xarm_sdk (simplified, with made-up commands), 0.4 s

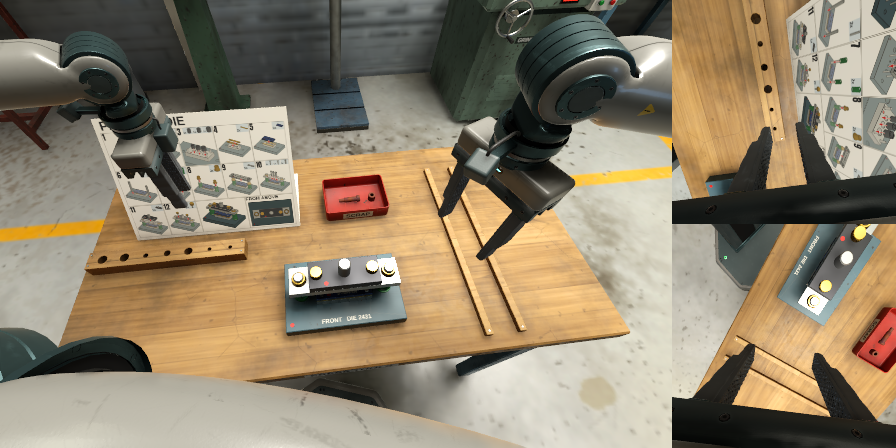R 424 -134 279, 0 0 -100, 75 66 0, 80. L 449 401 208, 0 0 -100, 95 31 0, 34. Base. Head 12 56. Camera 125 16 688, 55 11 -83, 20 -98 0
right.set_servo_cartesian([423.6, -133.7, 279.2, 179.8, 0.1, 131.0])
right.set_gripper_position(529)
left.set_servo_cartesian([449.0, 401.1, 207.9, 179.9, 0.2, 108.2])
left.set_gripper_position(223)
base.move(0.0, 0.0, 0.0)
head.move(11.5, 56.0)

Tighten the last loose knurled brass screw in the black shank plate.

finish()
